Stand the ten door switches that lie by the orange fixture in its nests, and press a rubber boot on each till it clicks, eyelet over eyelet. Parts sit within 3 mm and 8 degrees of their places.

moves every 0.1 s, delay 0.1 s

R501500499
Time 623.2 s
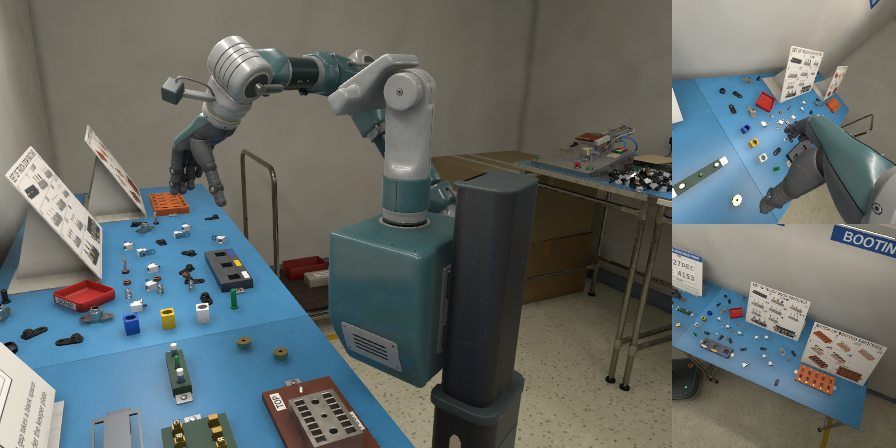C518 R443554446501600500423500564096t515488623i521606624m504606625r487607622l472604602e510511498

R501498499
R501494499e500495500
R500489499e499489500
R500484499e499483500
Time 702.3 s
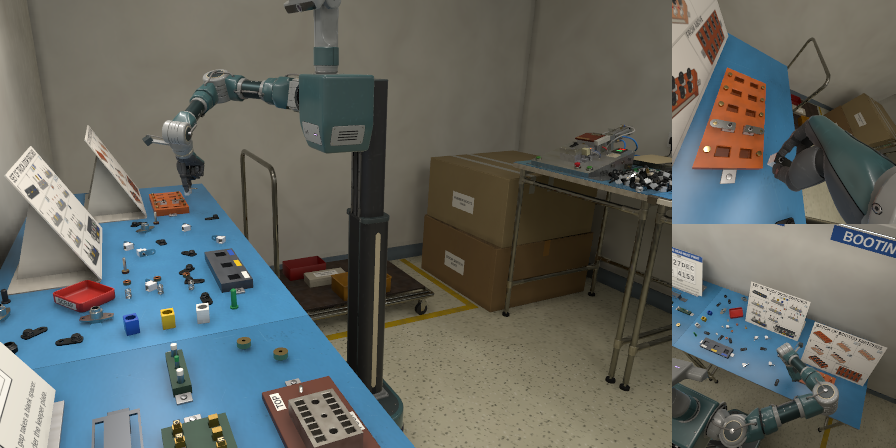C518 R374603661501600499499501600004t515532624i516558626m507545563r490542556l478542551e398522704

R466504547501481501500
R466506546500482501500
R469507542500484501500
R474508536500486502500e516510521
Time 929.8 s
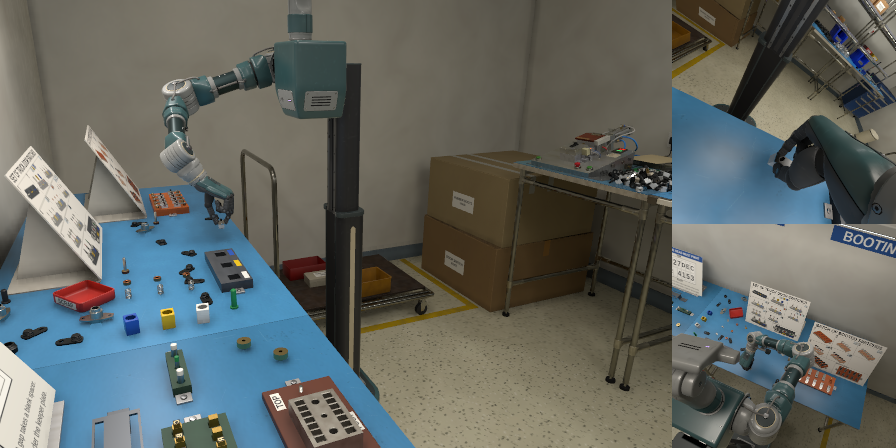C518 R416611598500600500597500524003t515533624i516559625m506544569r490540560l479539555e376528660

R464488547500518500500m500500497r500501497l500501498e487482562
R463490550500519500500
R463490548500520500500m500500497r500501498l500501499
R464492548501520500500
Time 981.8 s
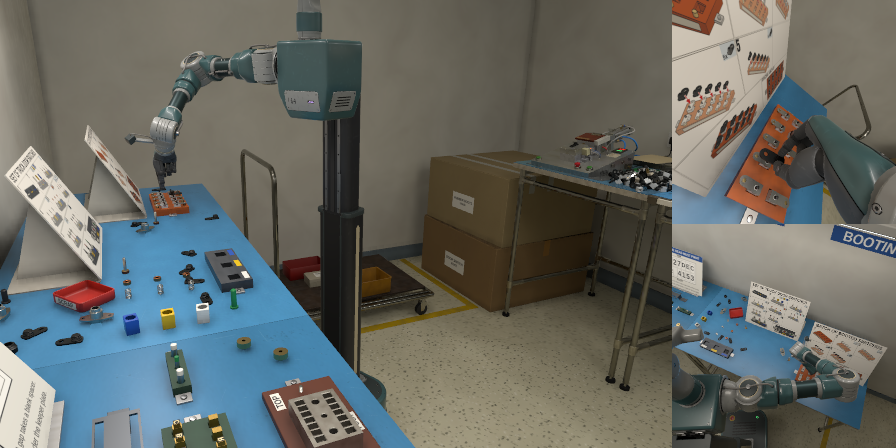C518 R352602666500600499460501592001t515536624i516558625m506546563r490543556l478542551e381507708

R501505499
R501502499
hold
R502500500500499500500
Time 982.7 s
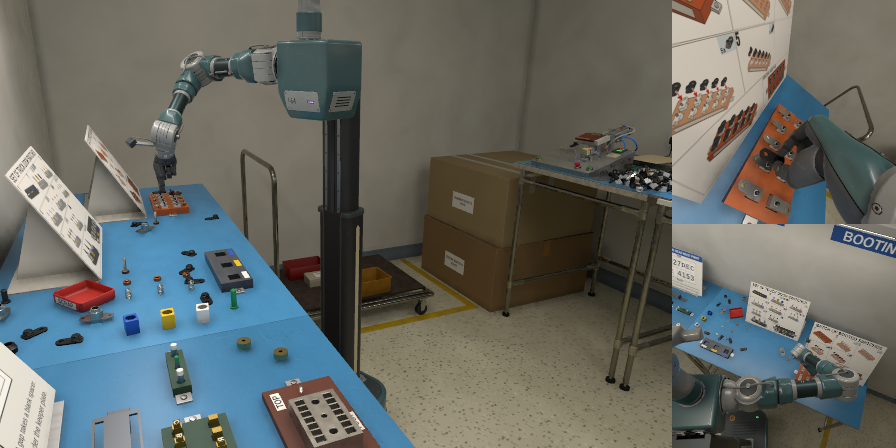C518 R351605667500600499459501591001t515536624i516558625m506546563r490543556l478542551e380508707

R502505499
R502505499501500500500
R502505500501500499500
R502505500
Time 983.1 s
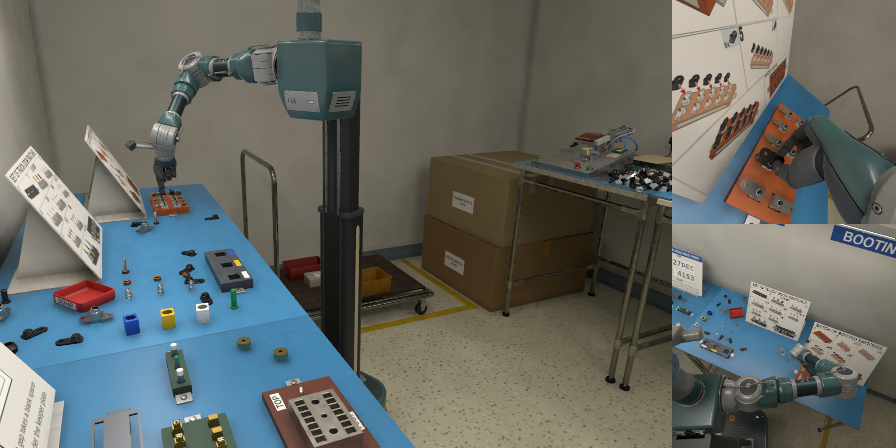C518 R351607666500600500459500591000t516536624i516558625m506546563r490543556l478542551e379508705

R501505500501500500500
R501505500
R501505500
R502505500
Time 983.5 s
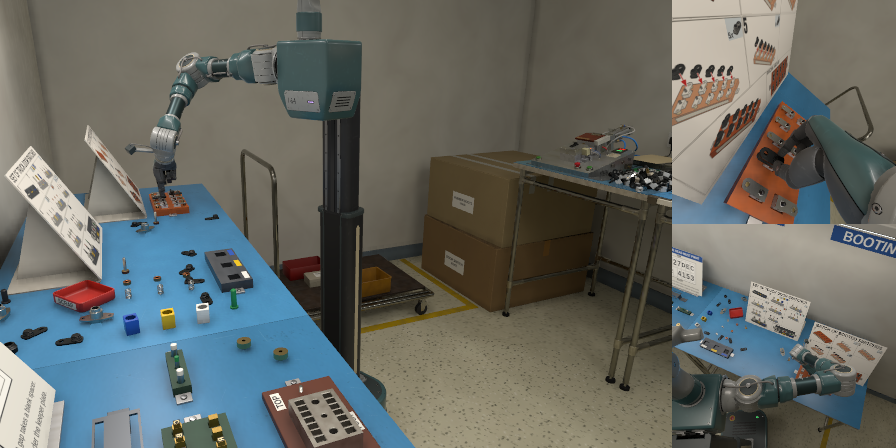C518 R351609666501600502459499591001t516536624i516558625m506546563r490543556l478542551e377509703

R502506500
R502506500
R501505500
R501503500
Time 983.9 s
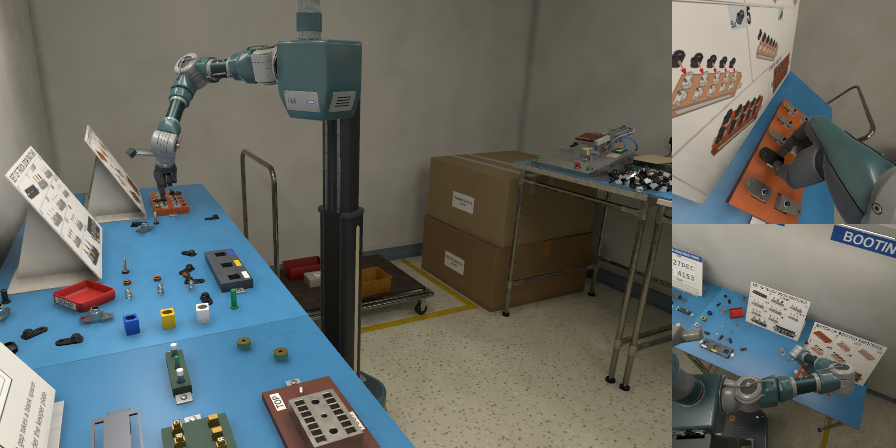C518 R351612666501600502459499591001t516536624i516559625m506546563r490543556l478542551e376510702

R502503500
R502504500
R502504501
hold
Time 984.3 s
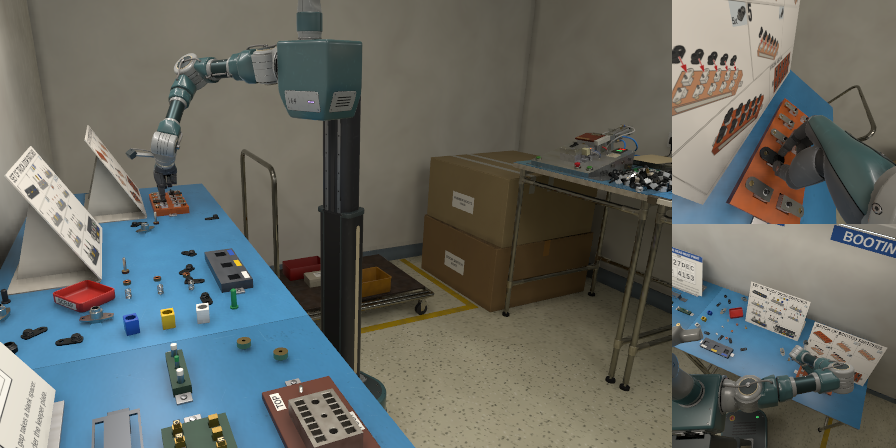C518 R351613666501600502459499591001t516536624i516559625m506546563r490543556l478542551e376510701

hold
R501500500500500500500
hold
hold
hold
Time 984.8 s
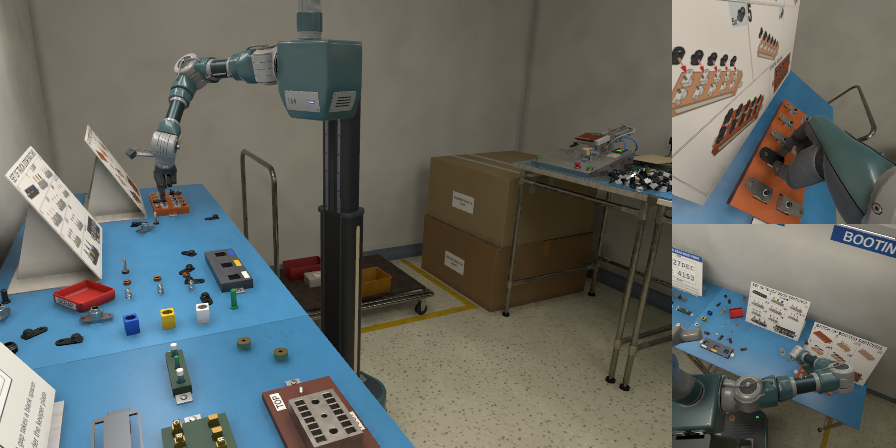C518 R351613666501600502459499591001t516536624i516559625m506546563r490543556l478542551e376510701

hold
R501499500
hold
hold
R502500500
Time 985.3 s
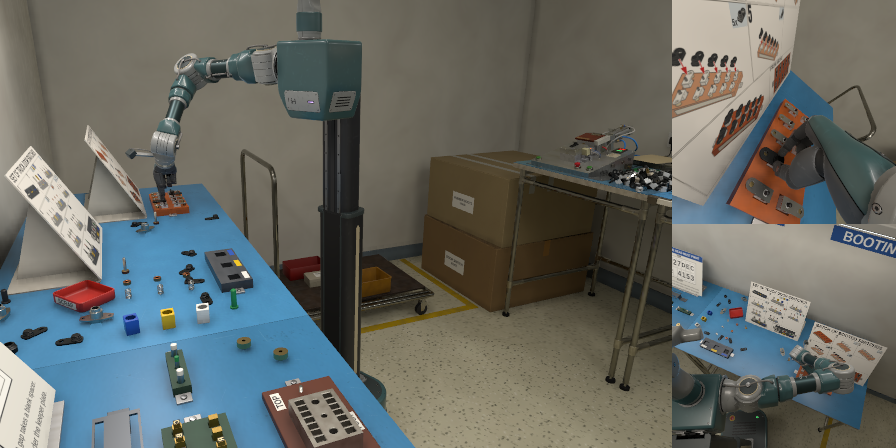C518 R351612666501600502459499591001t516536624i516559625m506546563r490543556l478542551e376510701

Rt501506498i501495498
Rt500501500i500499500
Rt500499500i500501500
Rt500498500i500501500
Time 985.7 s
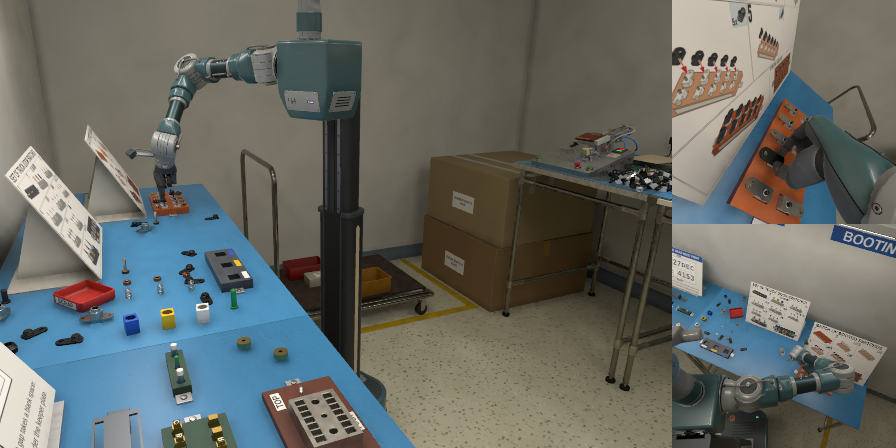C518 R351612666501600502459499591003t516535624i516560625m506546563r490543556l478542551e376510701

Rt500498500i500502500
Rt500497500i500503500
Rt500492500i499507500m500499503r500498502l500499502
Rm500499504r500499504l500499503
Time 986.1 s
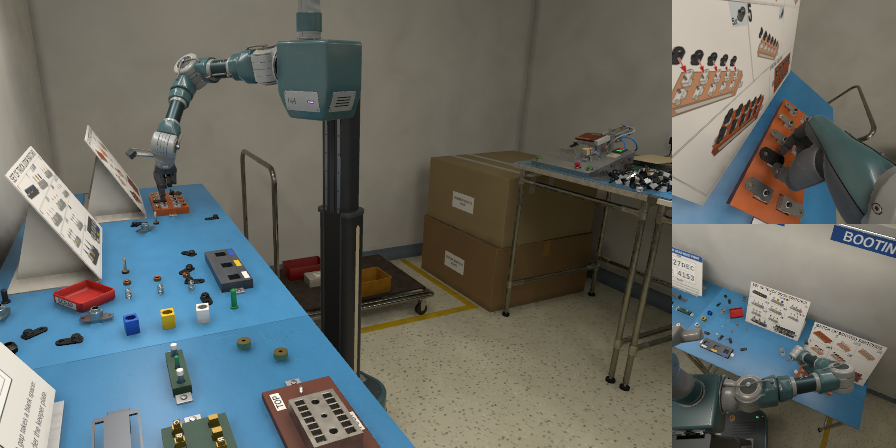C518 R351613666501600502459499591007t516532624i516563625m506546563r490543556l478542551e376510701

Rt499495500m500499507r500498507l501498505
Ri499502500m500500504l500499503
R501495500i500501500m500499506r500500504l501498503
R502485500499500500500t500499500r500500502l501499503
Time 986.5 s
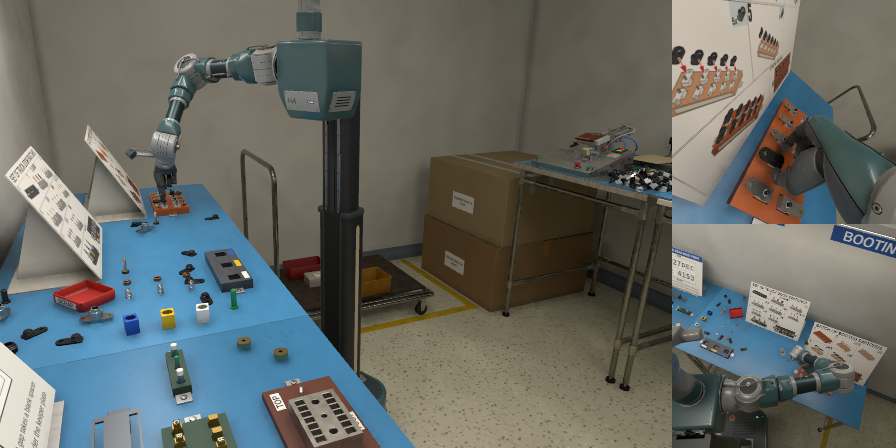C518 R351612666501600502459499591016t515526624i515568625m506544569r490541563l478540556e376510701

R507477497499497500500r500500502
R519475490499489500500m500500502
R528478478500479501500r500500501l500500501
R530485464500470501500r500499501l500500501
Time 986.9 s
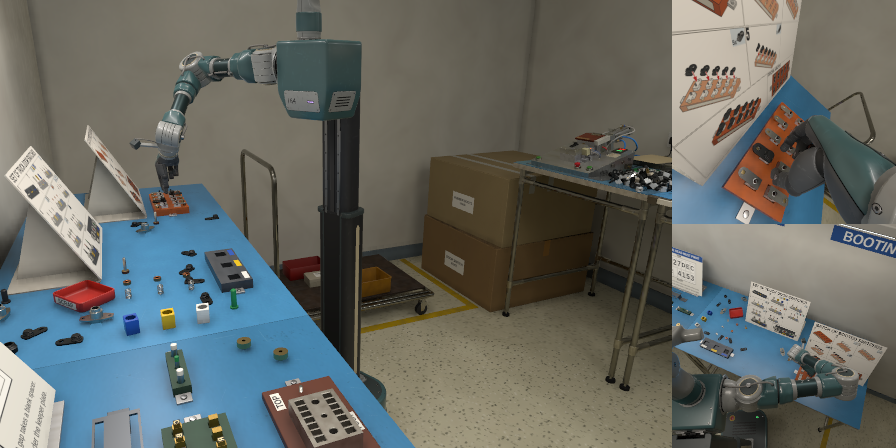C518 R356604663501600500450500586016t515525624i515569625m507543574r490541565l479539558e379508706

R519493452500465500500
R499503445500466500500
R481509444500470500500
R473512451500477500500e483503469
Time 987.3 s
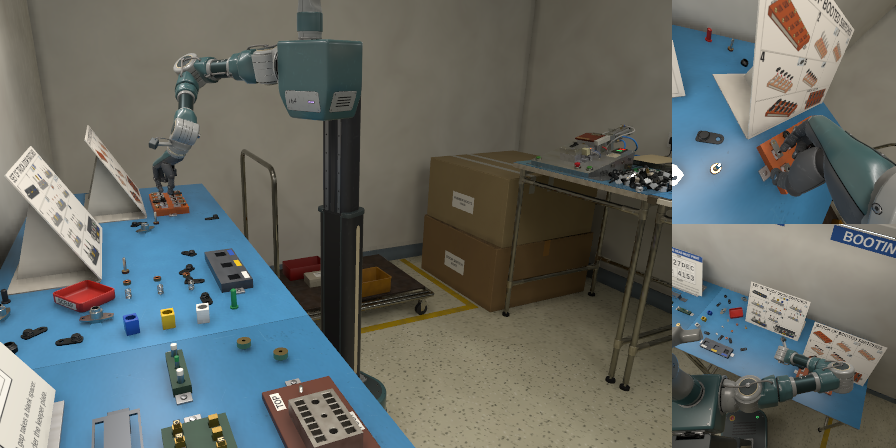C518 R360602643500600501416500553016t515525624i515569625m507543574r490540566l479539559e376510700

R473512461499483500500e487501473
R475511469499487501500
R480511475499489501500
R484510480499491501500
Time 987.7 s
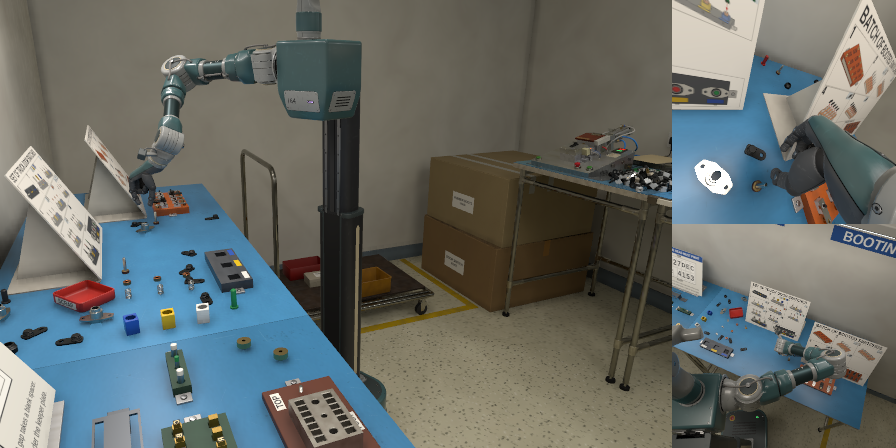C518 R348608627500600501405500531016t515525624i515569625m507543574r490540566l479539559e370511688

R488509485500494500500
R492507490500496500500
R495507494
R499507498
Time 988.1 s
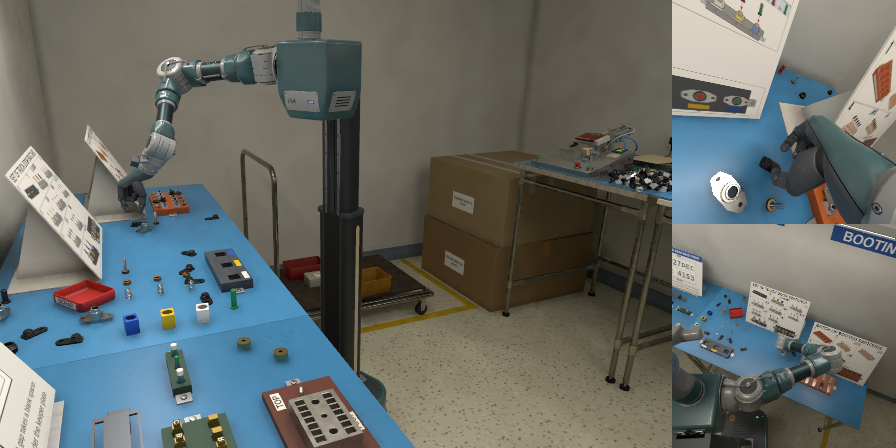C518 R343611621500600501403500523016t515525624i515569625m507543574r490540566l479539559e368513682

R501506499500499501500
R501504500
R501502500500500500500
hold
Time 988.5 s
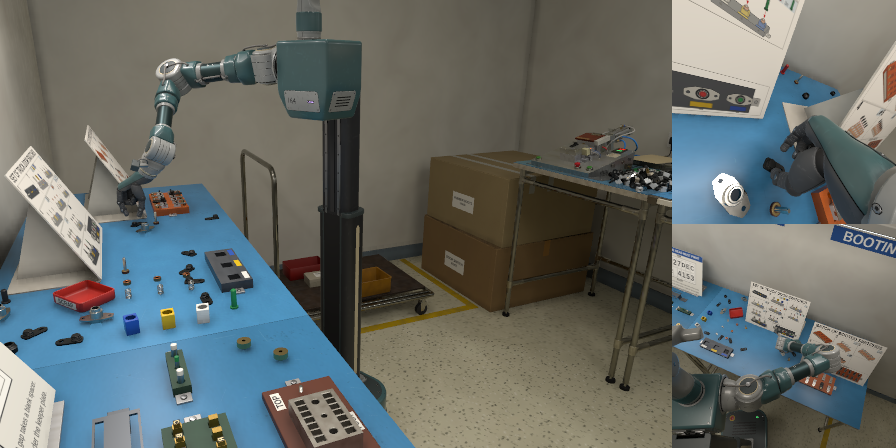C518 R343614621499600501402499522016t515525624i515569625m507543574r490540566l479539559e367514680

hold
R503508500499500500500
R504516500i500499500
R503516501t500505499i500495499m500500499r500500499l500500499
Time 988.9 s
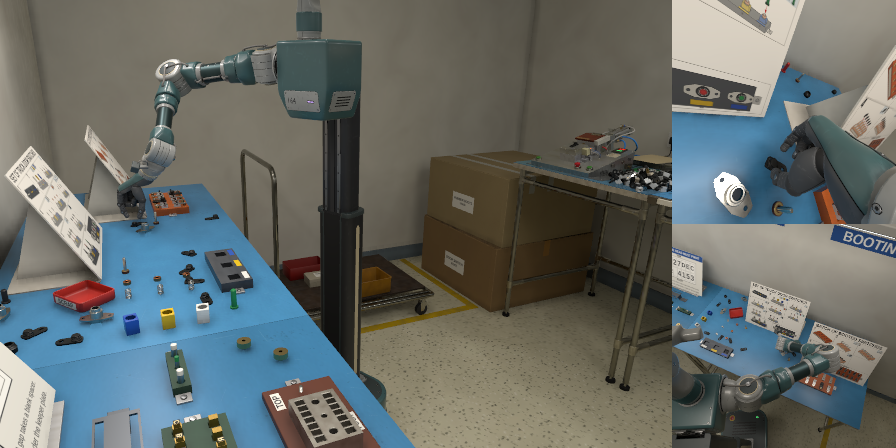C518 R343617620500600500403500522016t515525624i515569625m507543574r490540566l479539559e367515680

R501510500t500499500i499500500m500501500r500500501l501500500
Rt500503500i500498500r500501500
R502501500t500499501i500501501r500500501l500500501
Ri500499500
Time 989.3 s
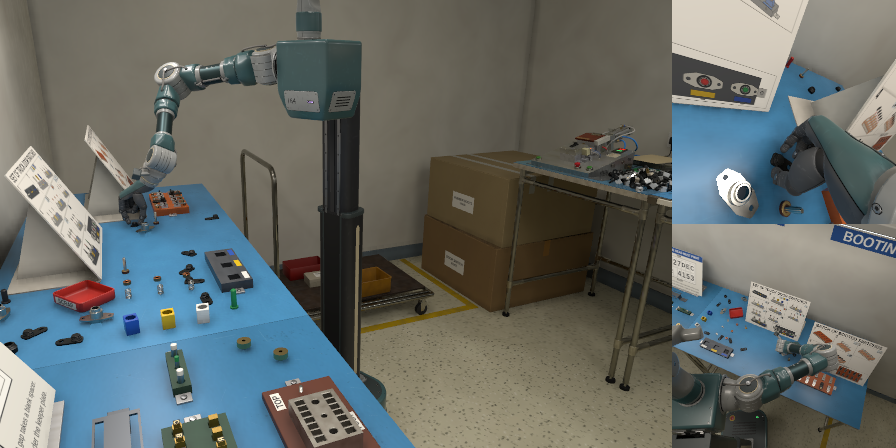C518 R344621620500600500403500522013t515527624i515567625m507544574r490540566l479539559e367517677

Rt500505499i500494499m500500498r500500498l500500499
R501499500t500502500i500498500m499500500r500500499l501500500
Rm500500501r500500501
Rt500502501i500497501r500500501l500500501
Rt500503500
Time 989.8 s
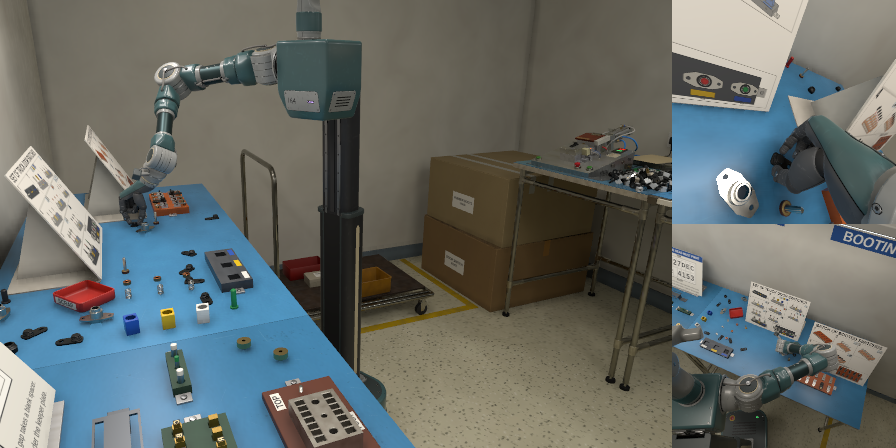C518 R344621620500600500403500522010t515529624i515565625m506544574r490540566l479539559e367517677

Rt500504500i500494500
Rt500505500i501493500
Ri501494500
Rt500501500i501497499
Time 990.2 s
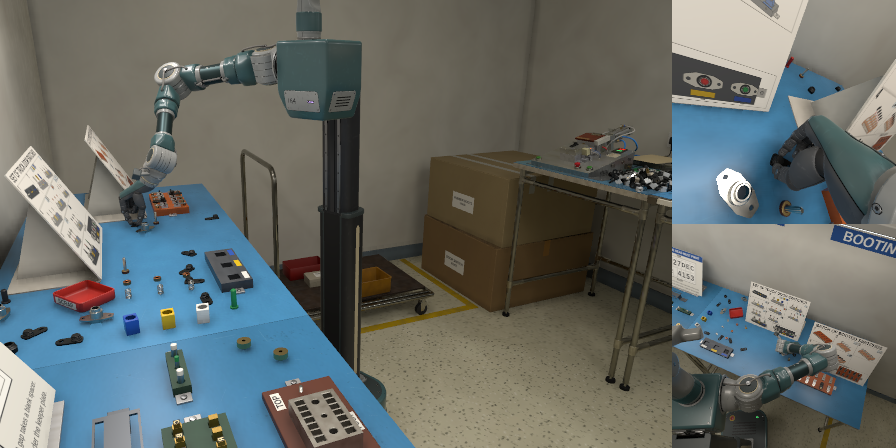C518 R344621620500600500403500522004t515532624i516559626m507544574r490540566l479539560e367517677

Rt500505498i501493497m500500498r500500498l500500498
Rt501510496i502489495m500500497r500500497l501500497
R502498500i501490496m500500497r500500497
R501487500t501512497i501490497m500500497r500500497l501501497
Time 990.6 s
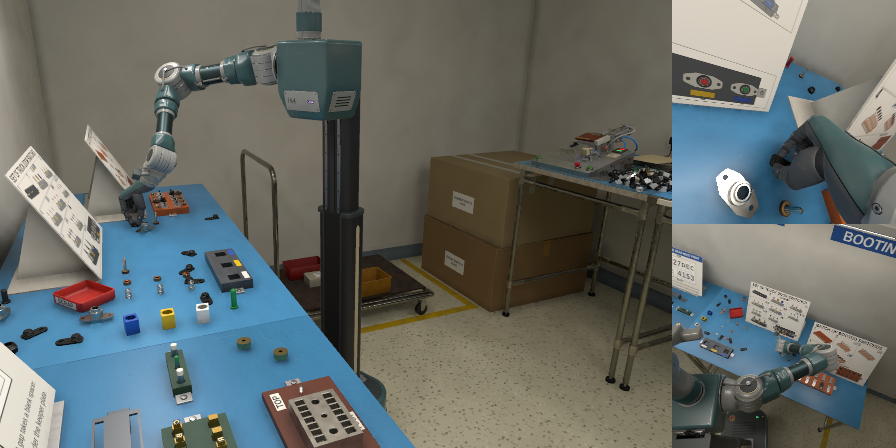C518 R344621620500600500403500522003t515533624i516557625m507544573r490540564l479539558e367517677

R501477501m500500497r500500497
R504476504500504501500i502490497m500500497r500500497l500500498
R508482508500509500500i502489496m500500497r500500497l500500498
R511486512500514500500m500500497l500500498
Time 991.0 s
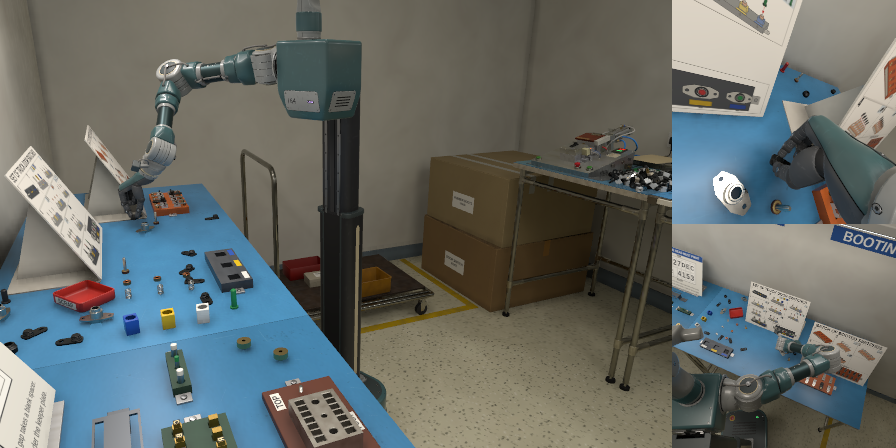C518 R344614621500600500403500524001t516535624i516557626m507544569r490540561l479540555e368514681

R512487515500517500500m500500497r500501497l500501498
R513488518500518500500m500500497l500501498e502496507
R513488521500518500500e502493507
R513487525501519500500m500501497r499501499l500501499e504494513
